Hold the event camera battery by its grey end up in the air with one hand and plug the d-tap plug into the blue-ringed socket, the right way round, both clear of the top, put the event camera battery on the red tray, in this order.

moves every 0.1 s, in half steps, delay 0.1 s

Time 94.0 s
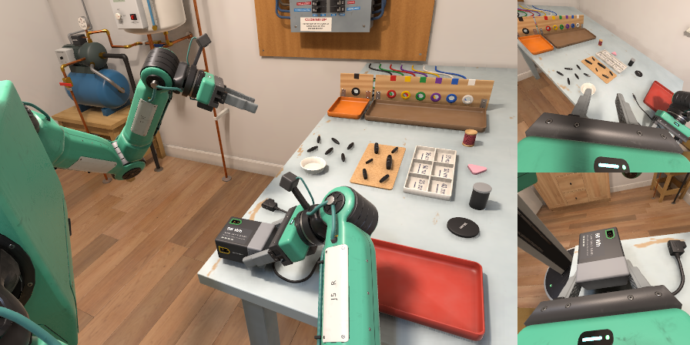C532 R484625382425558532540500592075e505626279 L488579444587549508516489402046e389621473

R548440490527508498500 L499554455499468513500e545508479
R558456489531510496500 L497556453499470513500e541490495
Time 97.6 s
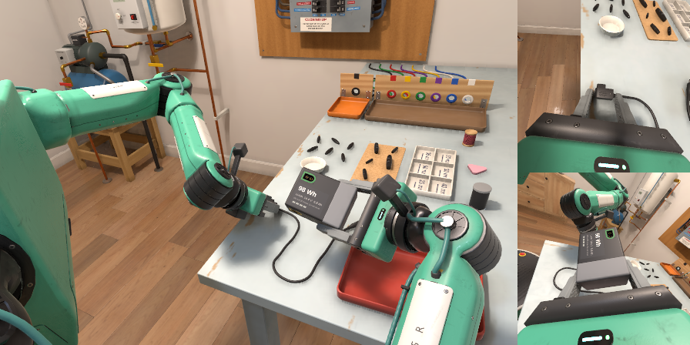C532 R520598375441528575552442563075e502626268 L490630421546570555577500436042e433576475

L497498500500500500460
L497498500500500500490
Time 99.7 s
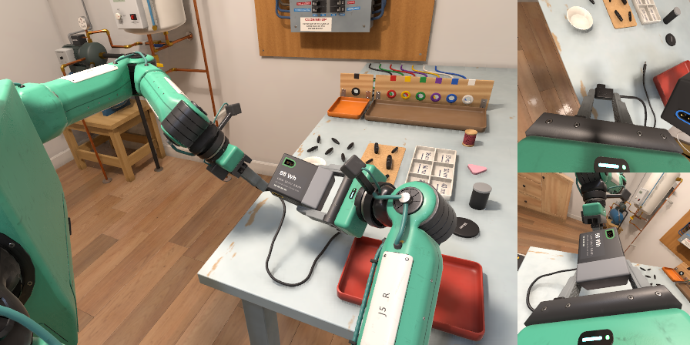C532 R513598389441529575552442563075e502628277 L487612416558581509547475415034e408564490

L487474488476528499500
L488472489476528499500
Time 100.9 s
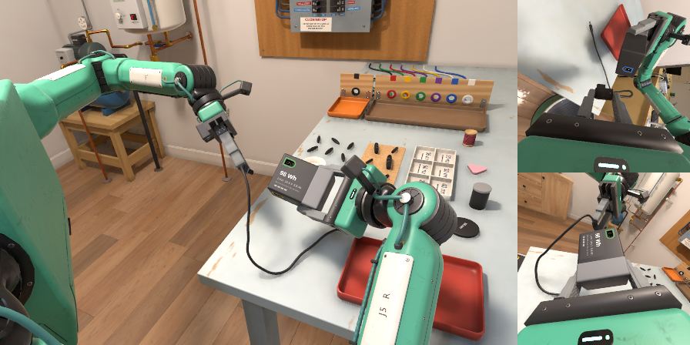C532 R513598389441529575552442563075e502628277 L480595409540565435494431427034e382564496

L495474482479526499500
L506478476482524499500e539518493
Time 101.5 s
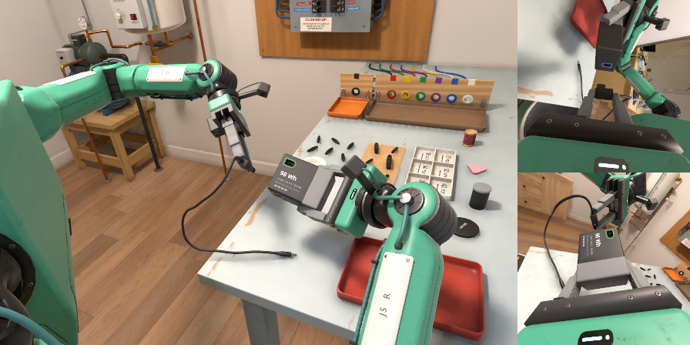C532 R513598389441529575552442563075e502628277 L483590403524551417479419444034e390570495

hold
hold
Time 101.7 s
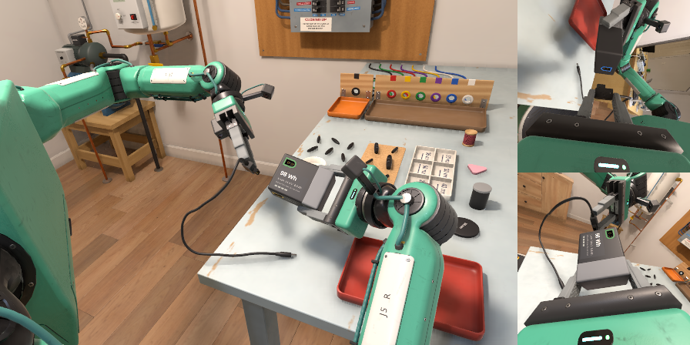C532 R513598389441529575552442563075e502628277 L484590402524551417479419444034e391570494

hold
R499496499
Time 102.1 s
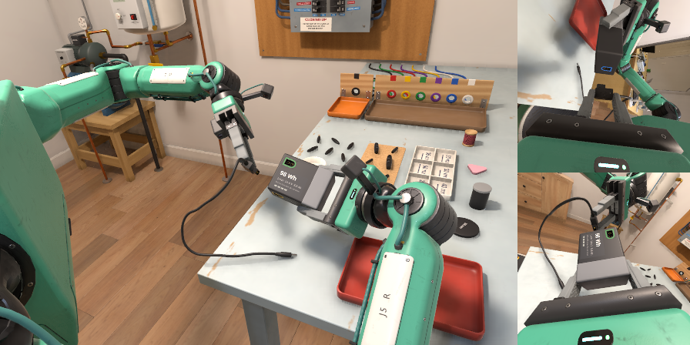C532 R513598389441529575552442563075e502628277 L484590402524551417479419444034e391570494

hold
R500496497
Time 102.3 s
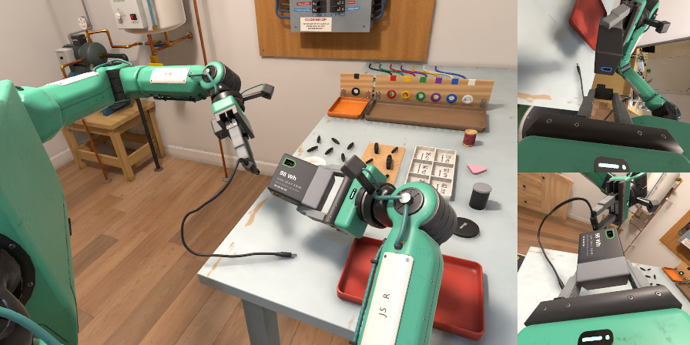C532 R513598388441529575552442563075e502628277 L484590402524551417479419444034e391570494

hold
hold
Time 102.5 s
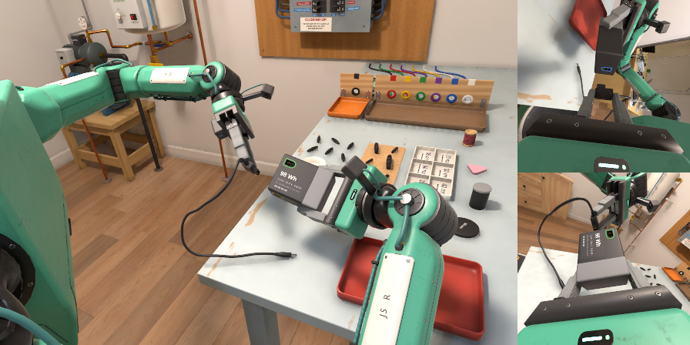C532 R513598388441529575552442563075e502628277 L484590402524551417479419444034e391570494

L510498487
L521498475
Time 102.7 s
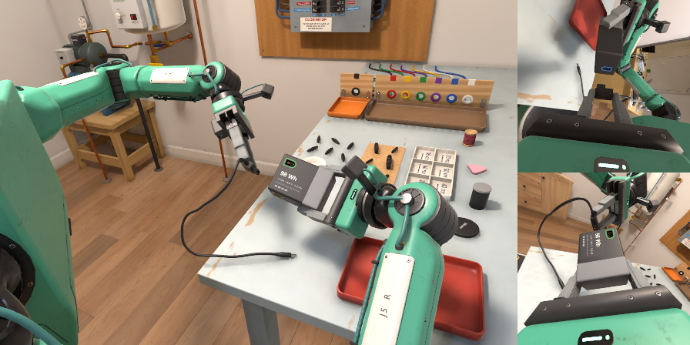C532 R513598388441529575552442563075e502628277 L484590402524551417480419444034e391570494

L525498471
L525498474
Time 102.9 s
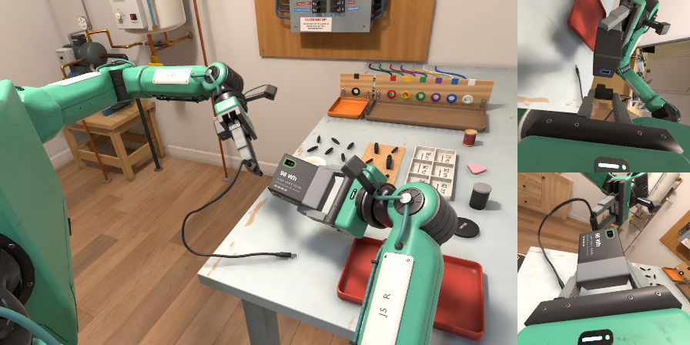C532 R513598388441529575552442563075e502628277 L486590400524551417480419444034e395571494

L518498481
L512500487
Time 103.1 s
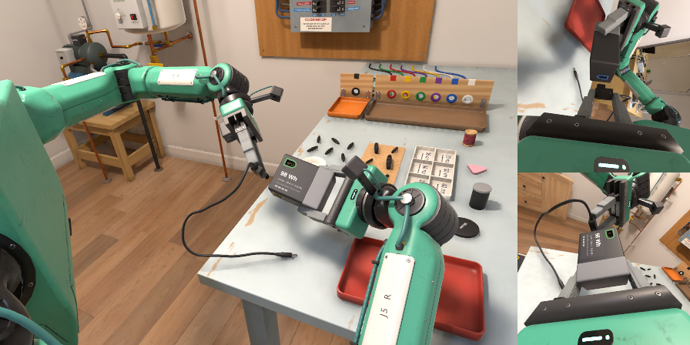C532 R513598388441529575552442563075e502628277 L489590397524551417480419444034e399571493

hold
L501498499
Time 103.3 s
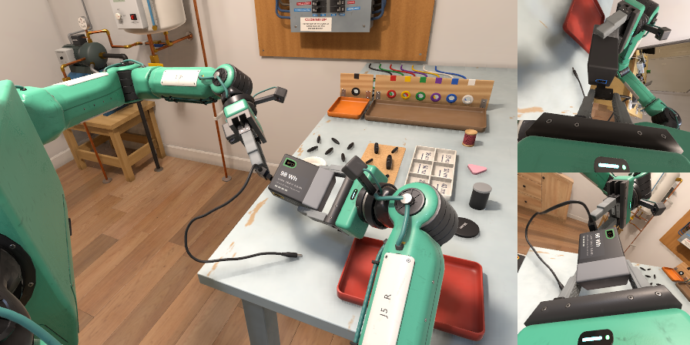C532 R513598388441529575552442563075e502628277 L490590396524551417480419444034e401571492

hold
hold
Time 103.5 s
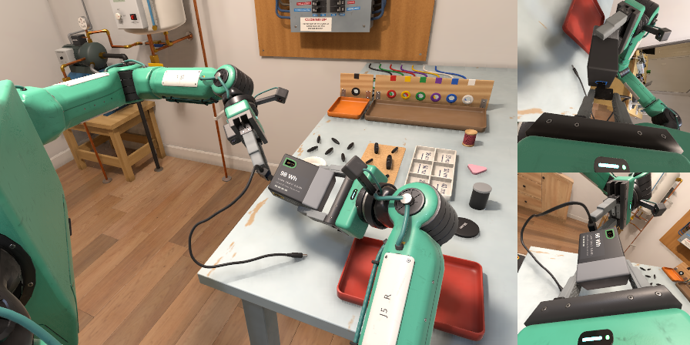C532 R513598388441529575552442563075e502628277 L491591395524551417480419444034e401571492

L498498496
L500500494
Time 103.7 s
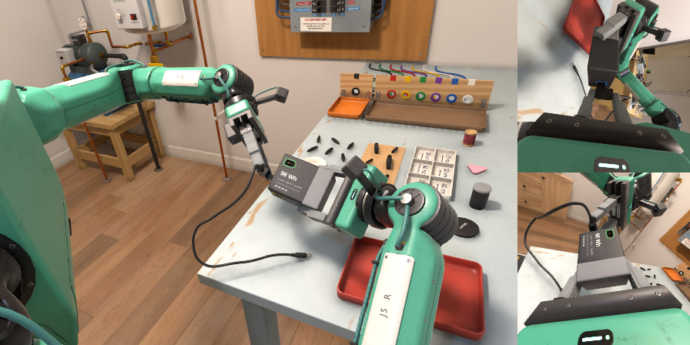C532 R513598388441529575552442563075e502628277 L491590396524551417480419444034e401571492

L501500493
L503500494
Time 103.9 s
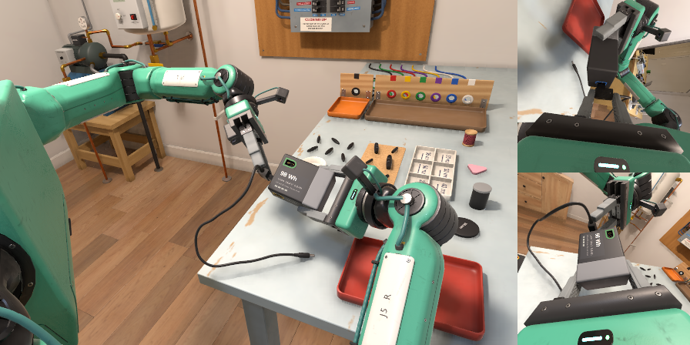C532 R513598388441529575552442563075e502628277 L491591395524551417479419444034e402571492

L506500494
L508500491
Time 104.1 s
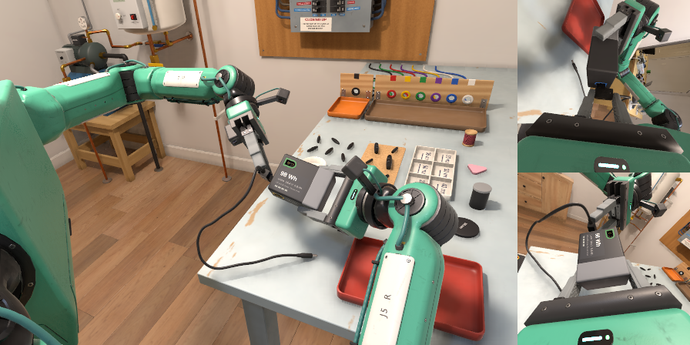C532 R513598388441528575552442563075e502628277 L492591395524551417480419444034e402571492

L512502487500498497500
L517502485
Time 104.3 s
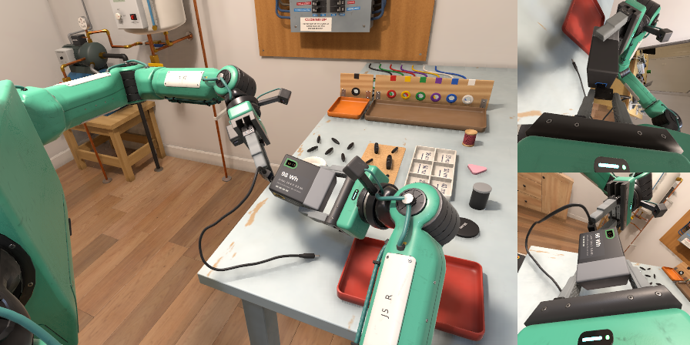C532 R514598388441529575551442563075e503628277 L492591394523551417480420444034e403571491

L512502487
L508502488
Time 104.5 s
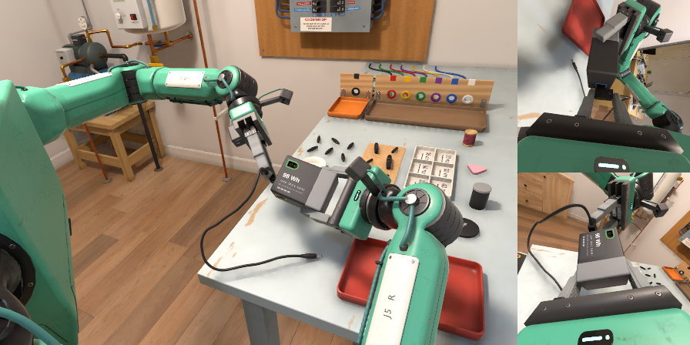C532 R514599387440529575551442563075e503627277 L493591394524551418479420444034e404571491

hold
hold
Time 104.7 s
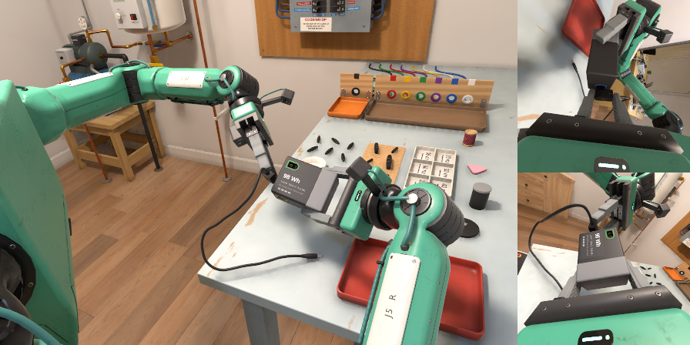C532 R515599387440530574550442564075e503627277 L494591393524551418480420444034e405571491

L514504486497498497500
L522506480497496494500
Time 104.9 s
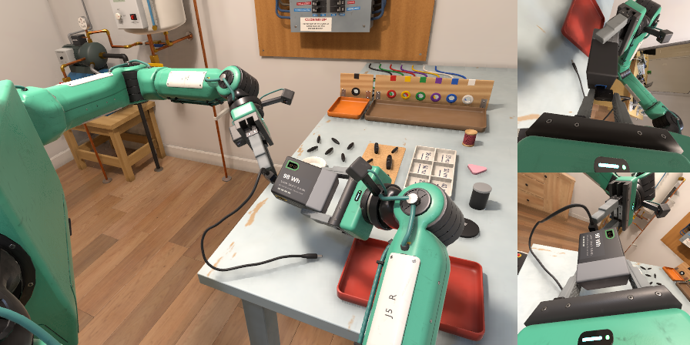C532 R514599387440530574550442564075e503627277 L494591393524551418479420444034e405571491

L519506480496498493500
L514506483494502492500
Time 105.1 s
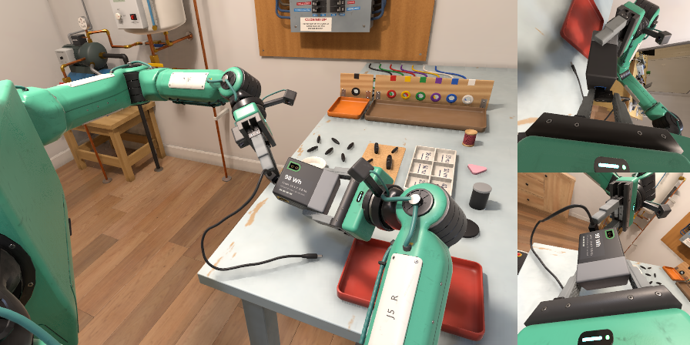C532 R515599387440530574550441564075e503627277 L495591393525550417478420445034e406572490

hold
L508506488
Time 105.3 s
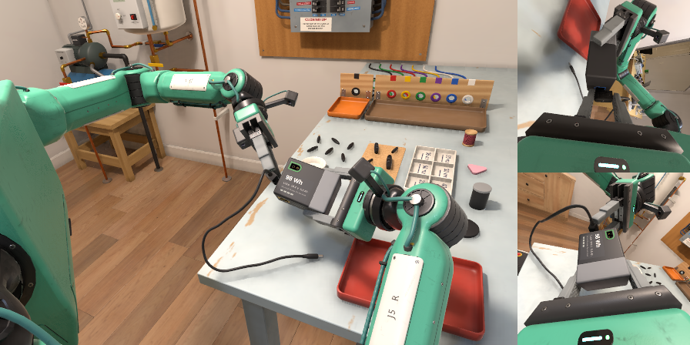C532 R515599386440530574550441564075e503627276 L496591393524548416476419447034e406573490

L501502493
L493500499501498501500
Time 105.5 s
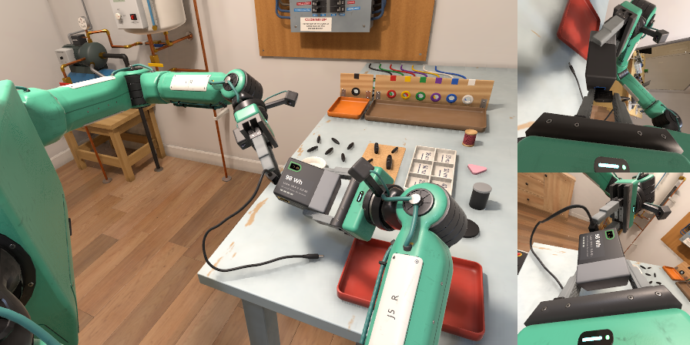C532 R515599387440530574550442564075e503627276 L496591393524548416476419447034e406574490

L487498505503500503500
L486498506
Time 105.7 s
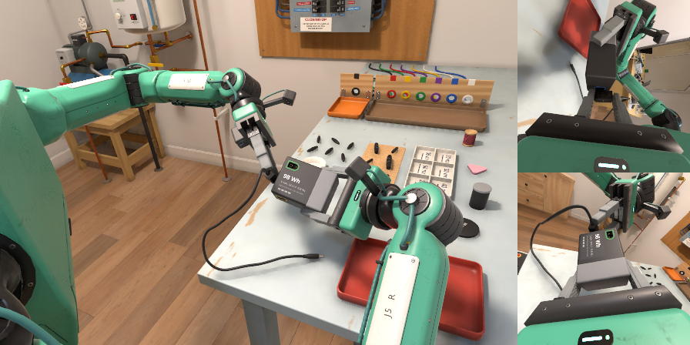C532 R514599387440530575550442564075e503627277 L494591394524549416476419446034e405573490

L489498503501502501500
hold
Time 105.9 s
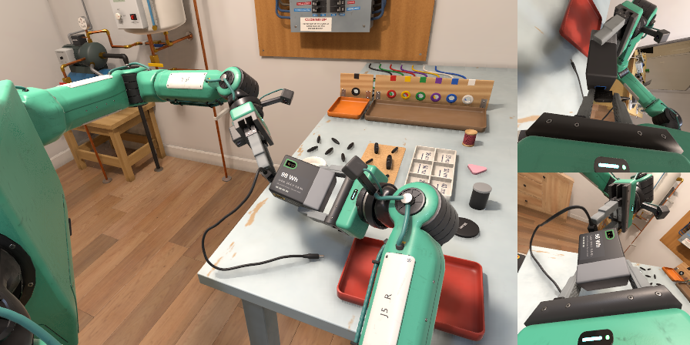C532 R513598388441529575551442563075e503628277 L493591394524549416477419446034e404573491

hold
hold
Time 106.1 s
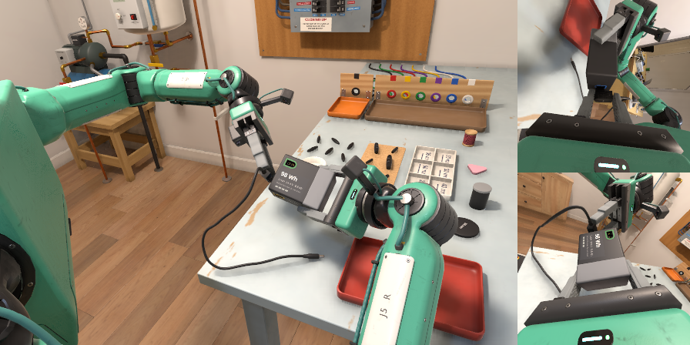C532 R513598388441528575552442563075e502628277 L493591394523550416476419446034e404573491

L493498502497496497500
L490496502497492494500
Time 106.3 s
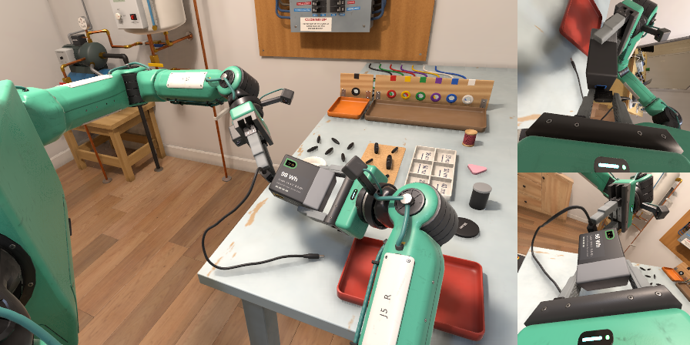C532 R513598388441528575552442563075e502628277 L493591394523550416476419446034e404573491

L493496502497488489500
L497496500495484485500
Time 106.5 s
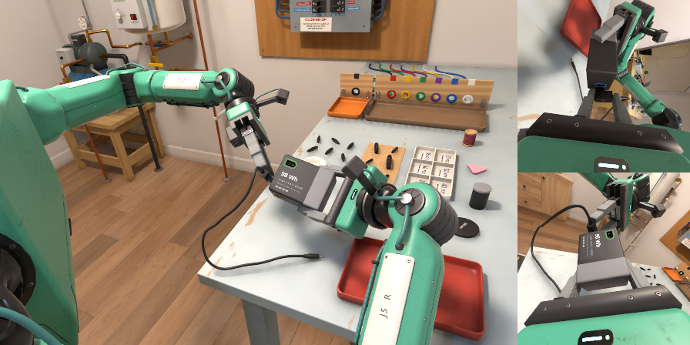C532 R513598388441528575552442563075e502628277 L492591395527548417476419446034e401573491

L497498500495482485500e468502508
L497498500495482485500
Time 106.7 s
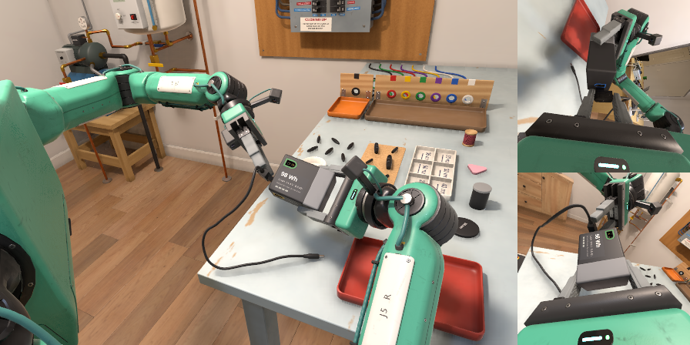C532 R513598388441528575552442563075e502628277 L492591395535544418475420446034e398574492

L497496500495484485500
L496496499497486486500
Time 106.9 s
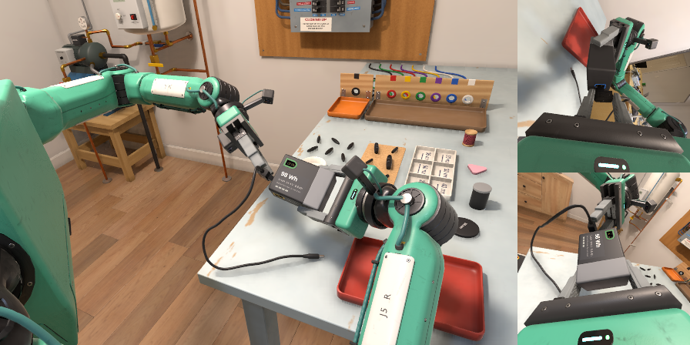C532 R513598388441529575552442563075e502628277 L492591395543541420474420445034e394573493

L497496497497492492500
L499498499
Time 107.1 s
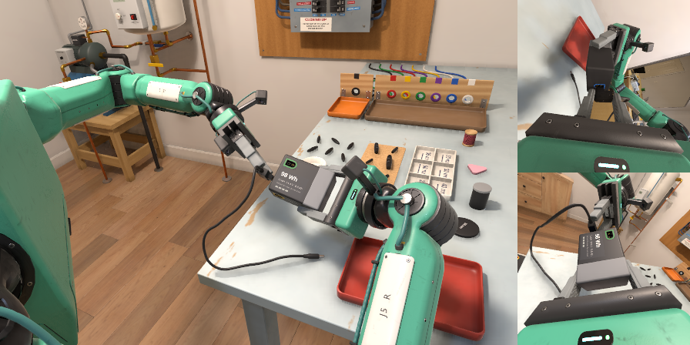C532 R513598388441529575552442563075e502628277 L492590395549538421473421445034e392574494

hold
hold
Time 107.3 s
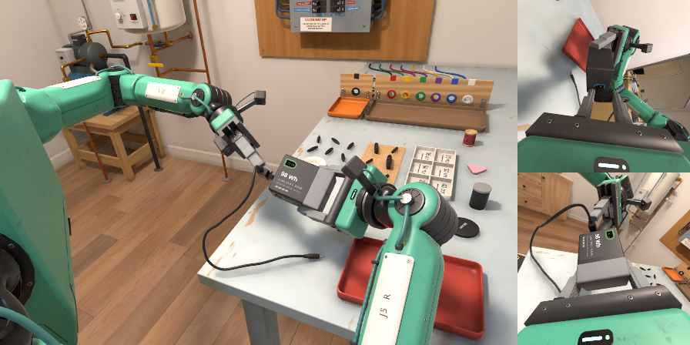C532 R513598388441529575552442563075e502628277 L492590395549537421473421446034e391574494

L500500497
L503500494
L504500493
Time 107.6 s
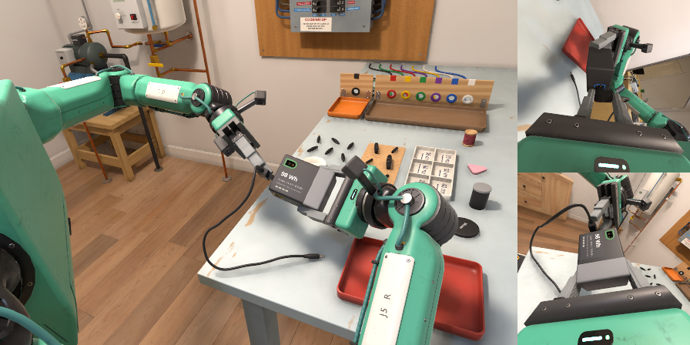C532 R513598388441529575552442563075e502628277 L492591395549537421473421446034e391574494

L506500494
L507500493501498499500
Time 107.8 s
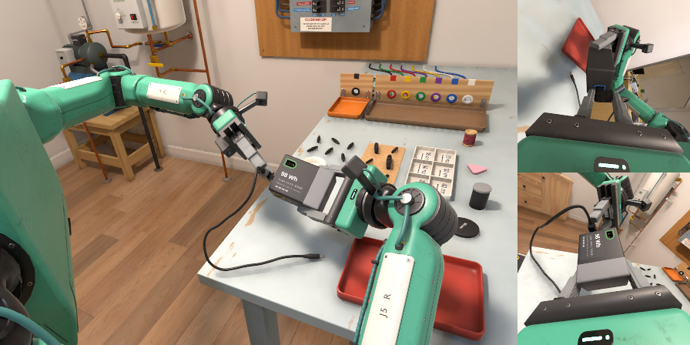C532 R513598388441529575552442563075e502628277 L493591395549537421473421446034e392574494

L508500491
L512502487
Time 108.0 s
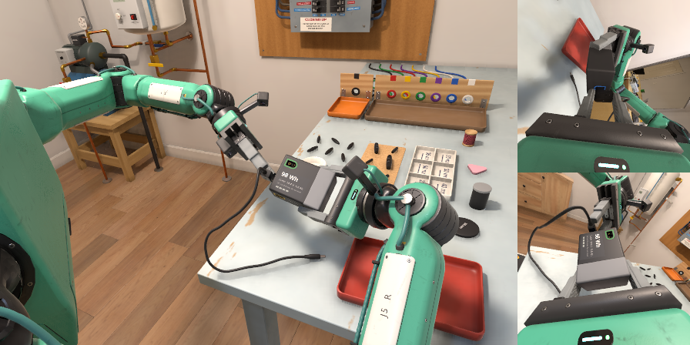C532 R514598388441529575552442563075e502628277 L493591394549537422473421445034e393574493

L517502485500500497500
L514502488498498496500
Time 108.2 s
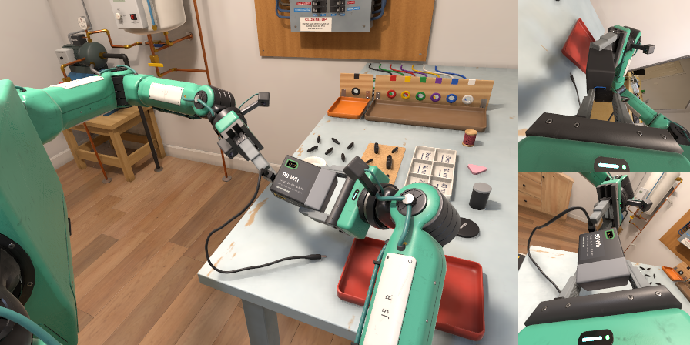C532 R514598388441529575551442563075e502627277 L494591394549538422473421445034e394574493

L510500490
L505500491
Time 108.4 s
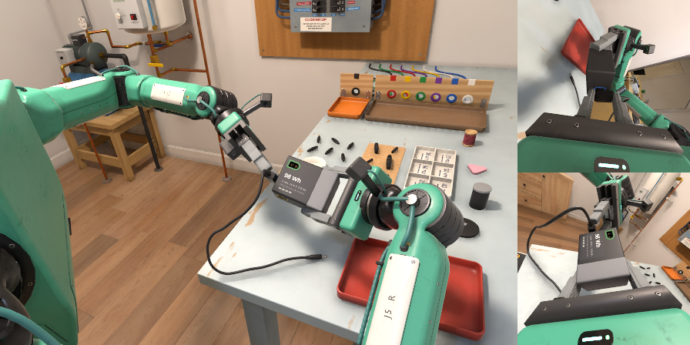C532 R515598387441529575551441563075e503627277 L495592393550537422473421445034e395574493

hold
hold
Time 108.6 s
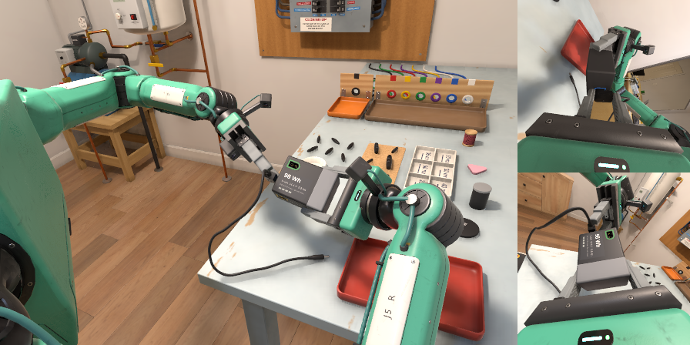C532 R515598387441529575551441563075e503627277 L495591393550537422473421445034e395574493

hold
L515502487
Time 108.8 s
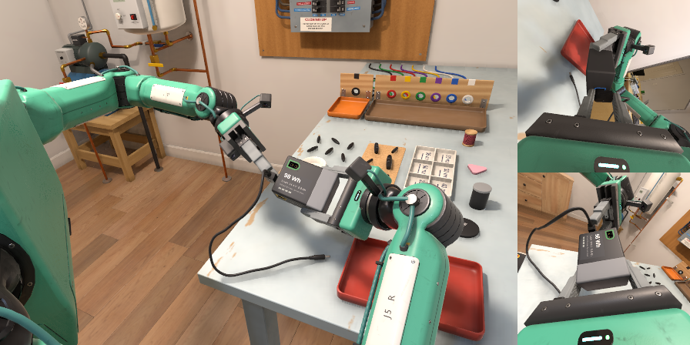C532 R515598387441529575551441563075e503627277 L495592393550537422473421445034e395574493

L522504480498498496500
L521504481496500493500
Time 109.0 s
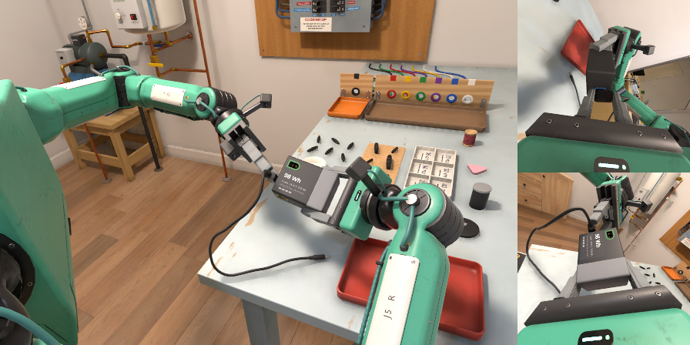C532 R515598387441529575551441563075e503627277 L495592393550537422473421445034e396574493

L514504488496504490500
hold
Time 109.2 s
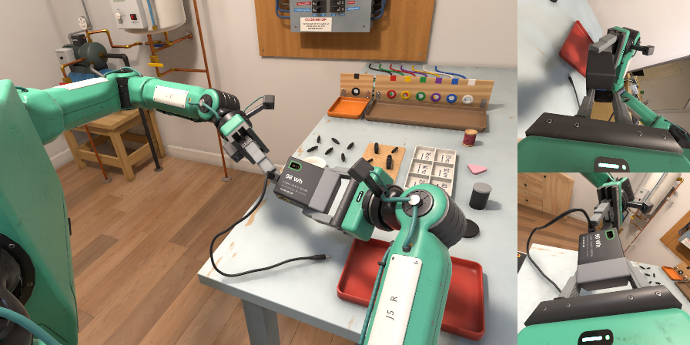C532 R515599387440529575551441563075e503627276 L497592392550535421471420447034e397576492

hold
L503498494500498500500
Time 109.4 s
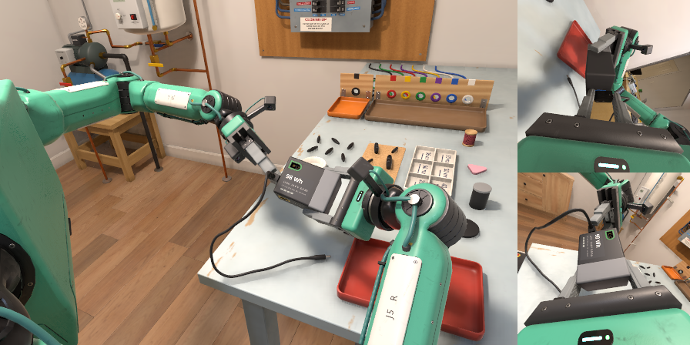C532 R515599387441530575551441563075e503627276 L497592392549533420469421448034e396578492

L493496502501500501500
L486496506501500501500
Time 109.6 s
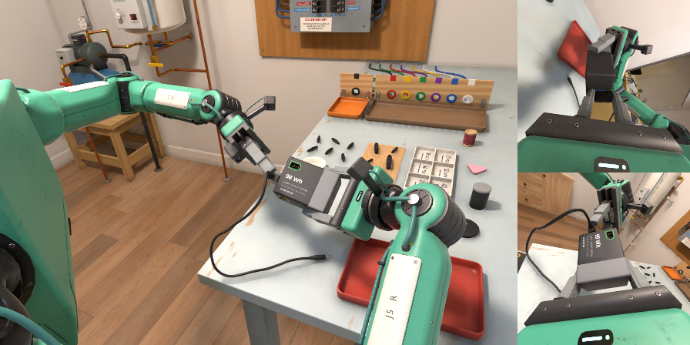C532 R515598387441529575551442563075e503627277 L497592392549534420469420448034e396578492

L483496509501500501500
L489496506
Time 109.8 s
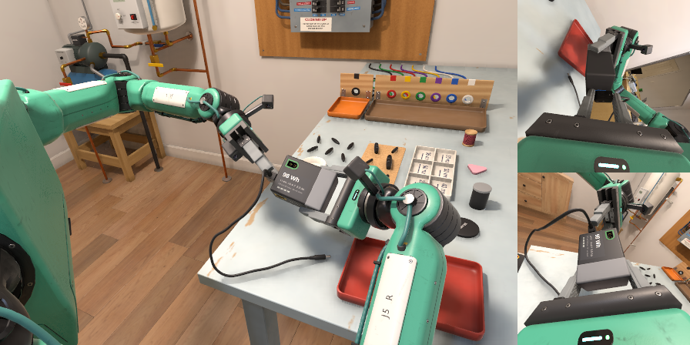C532 R514598388441529575551441563075e502628277 L495592393549534420470421448034e394577492

L493496502501502501500
hold
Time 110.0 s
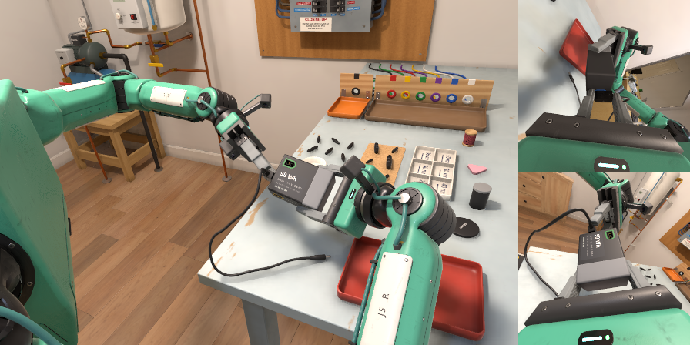C532 R513598389441529575552442563075e502628277 L494591394549535420470420447034e393577493

hold
L497498497500500500516
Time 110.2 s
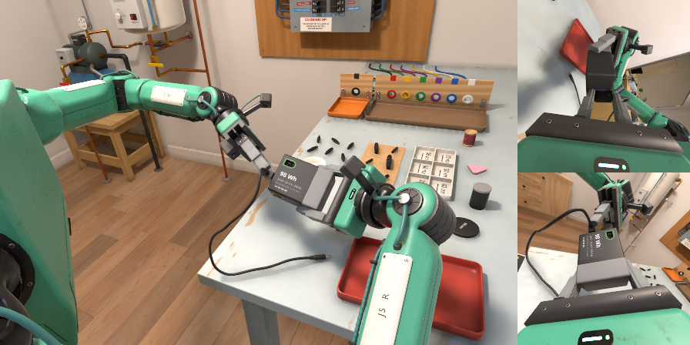C532 R513598389441528575552442563075e502628277 L494591394548535420470420447034e394577493

L500500497
hold
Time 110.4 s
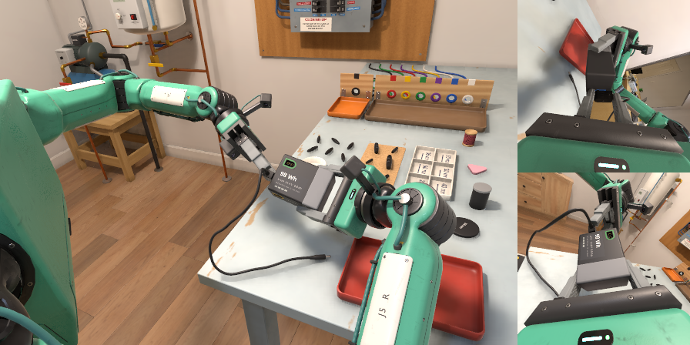C532 R513598388441528575552442563075e502628277 L494591394549535420470420447044e394577493

L497498500
L482492510
